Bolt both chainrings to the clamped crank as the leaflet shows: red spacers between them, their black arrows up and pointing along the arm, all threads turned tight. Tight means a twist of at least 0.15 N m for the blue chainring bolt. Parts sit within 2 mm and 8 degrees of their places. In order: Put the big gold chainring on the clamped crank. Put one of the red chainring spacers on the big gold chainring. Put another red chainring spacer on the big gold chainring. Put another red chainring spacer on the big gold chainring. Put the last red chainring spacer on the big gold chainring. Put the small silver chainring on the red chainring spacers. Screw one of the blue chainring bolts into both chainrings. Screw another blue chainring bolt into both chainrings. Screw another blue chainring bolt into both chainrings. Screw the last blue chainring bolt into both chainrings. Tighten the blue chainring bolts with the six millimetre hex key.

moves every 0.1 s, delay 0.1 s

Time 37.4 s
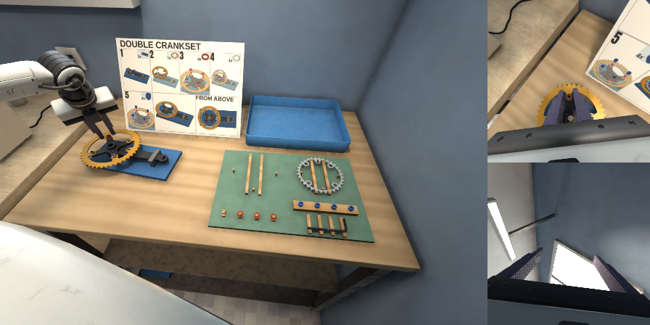C548 R535371306459468585515590541128e559465226 L392614383476591533580499559023e380539292 E522548

L513474492500501500500
L525474485500503500500
L535484479500504501500
L541495476500504501500
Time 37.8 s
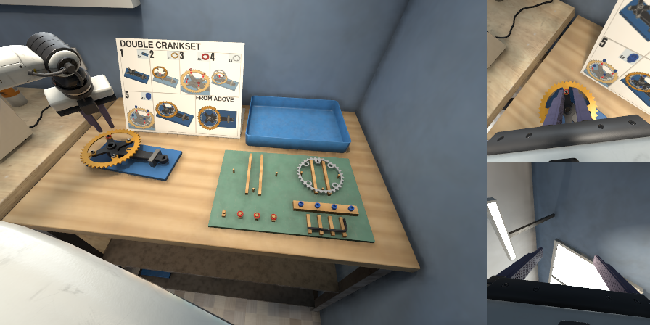C548 R535371306459468585515590541128e560465226 L398604379477591534582499558023e379538290 E522548

L544500474500504500500
L545501474500505500500
L545501473500505500500
L545501473500505500500e508495512
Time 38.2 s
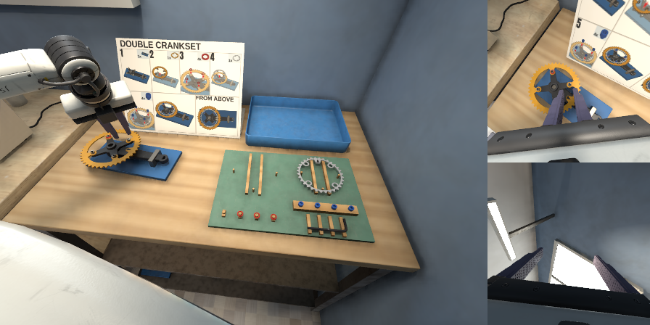C548 R535371306459468585515590541128e560465226 L417602368478590537586500552023e379538290 E522548

L545501474500505500500
L545500474500505500500
L544501473499505500500
L545501474500505500500
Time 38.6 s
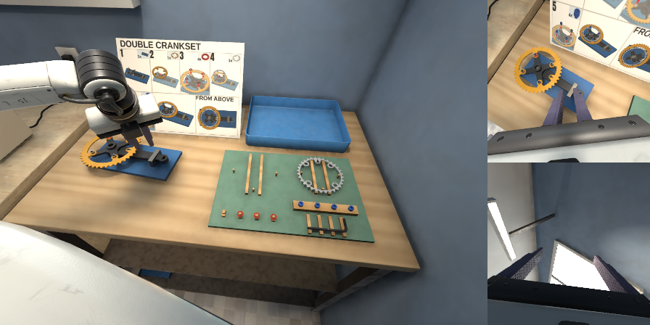C548 R535371306459468585515590541128e559465226 L437602356480590539589500545023e383536297 E522548

L545501474500505500500e526492528
L545501474500504500500e531490529
L545500474500504500500
L544500473500505500500
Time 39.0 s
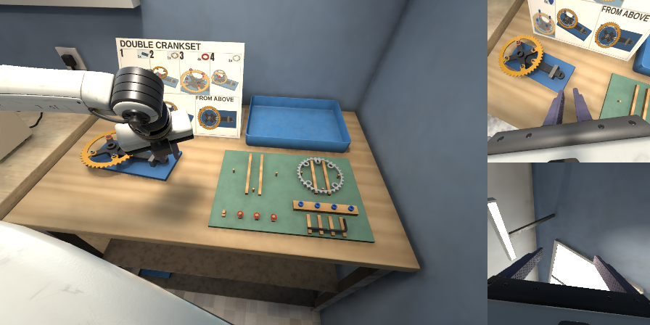C548 R535371306459468585515590541128e559465226 L457603345483589542592500539023e395533309 E522548

L544500473500505500500
L545501474500505500500e550494526
L545501474500505500500
L544500474501505500500
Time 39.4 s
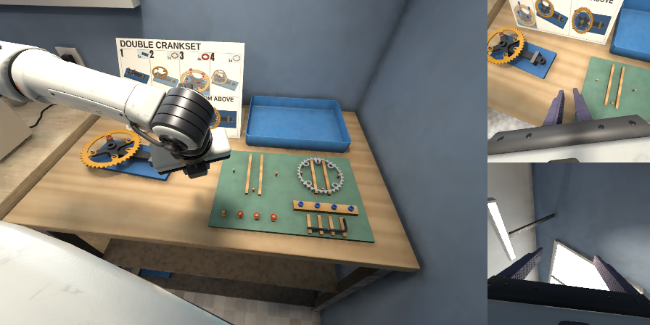C548 R535371306459468585515590541128e559465226 L477603333486589543595500531023e415531321 E522548

L543503475500505500500
L539508477500505500500
L528517483500504500500e538508504
L517524490500504500500e523511502
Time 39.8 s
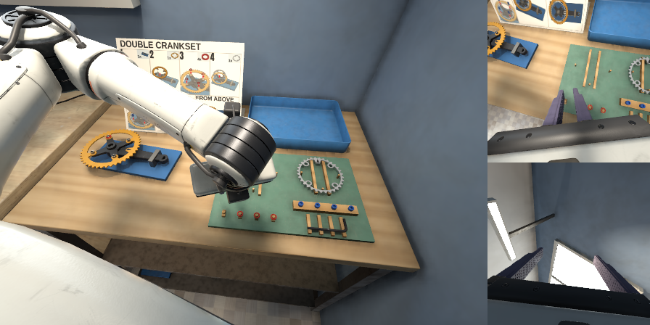C548 R535371306459468585515590541128e559465226 L496604321488588545597501524023e440532327 E522548

L508523496500503499500e510512501
L502518498
L500511500
L500506500
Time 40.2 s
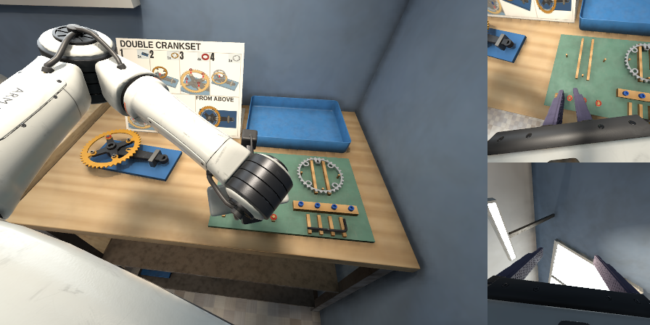C548 R535371306459468585515590541128e559465226 L501614319490588546598500521023e447537328 E522548

L500503500
hold
hold
L499508500
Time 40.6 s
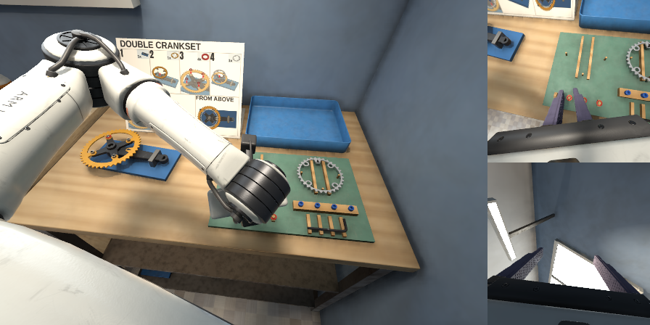C548 R535371306459468585515590541128e559465226 L501615319490588546598500521023e446538328 E522548

L499515499500501500500
L499515499
L500513500
L500508500
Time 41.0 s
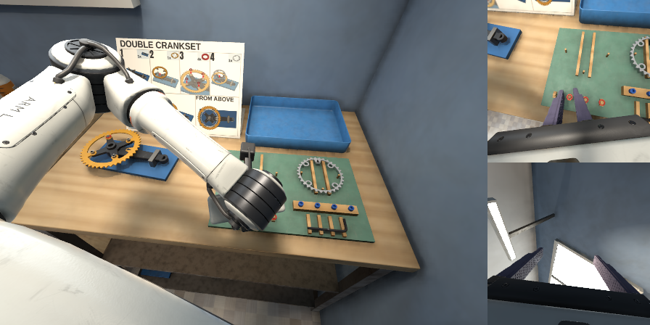C548 R535371306459468585515590541128e559465226 L500620318491588546598500520023e447541328 E522548

L500503500
hold
hold
L500500500500500500488
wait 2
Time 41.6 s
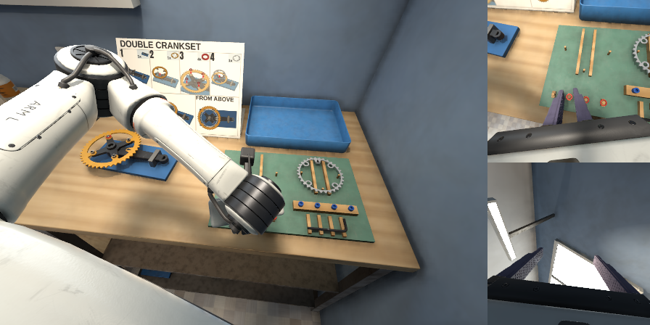C548 R535371306459468585515590541128e559465226 L500623318491588546598500520023e447542328 E522548

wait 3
L500500500500500500495
L500500500500500500504
hold
hold
L500490500
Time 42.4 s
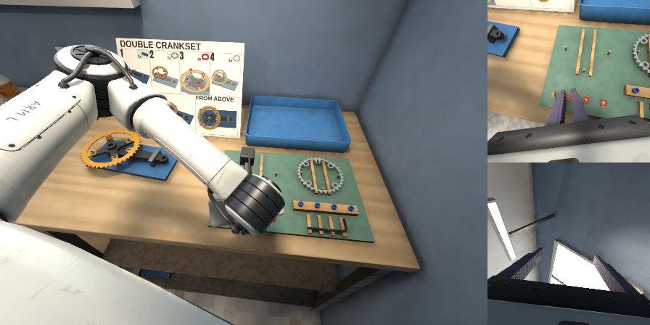C548 R535371306459468585515590541128e559465226 L500623318491588546598500520015e447542328 E522548

L499478501
L494467504
L486461509e477473498
L475466517500497501500
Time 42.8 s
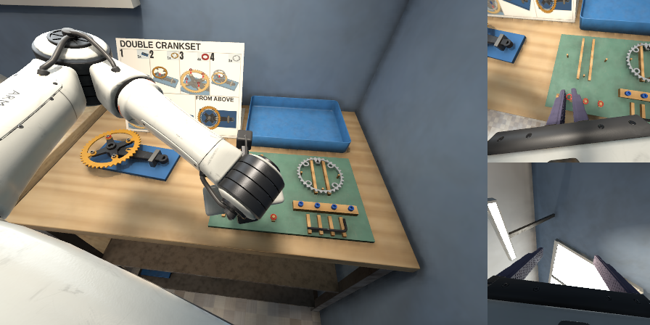C548 R535371306459468585515590541128e559465226 L499614319491588546598500520015e444537328 E522548

L465477524500495501500
L459489528500495500500
L456496529500496500500
L456499529500496501500
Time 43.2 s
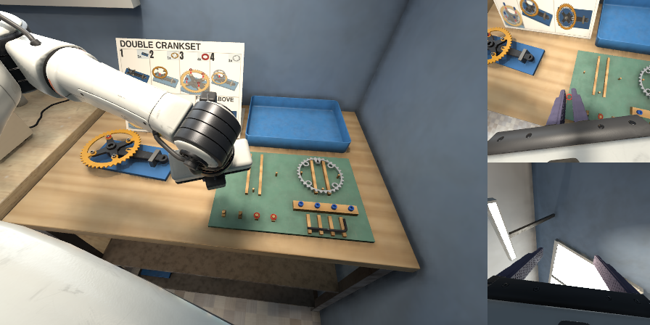C548 R535371306459468585515590541128e559465226 L485603329489588545597500525015e423530324 E522548

L456500529500495501500e453502476
L456500529501495500500e456502474
L457500529501496500500e460505472
L456500529500496500500e466506473
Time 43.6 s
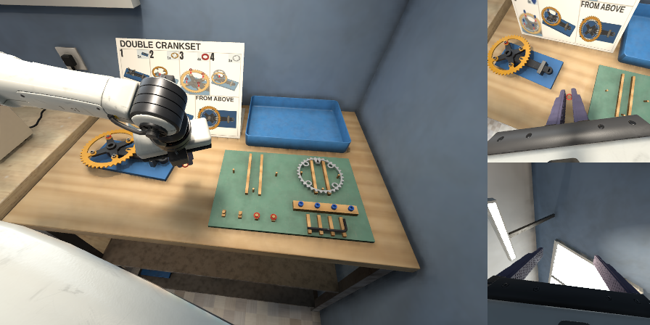C548 R535371306459468585515590541128e559465226 L463603343485589544595500532015e401532314 E522548

Re504501502 L456499530500495500500
L457500529501496501500
L457500529501496501500
L456500529501495500500
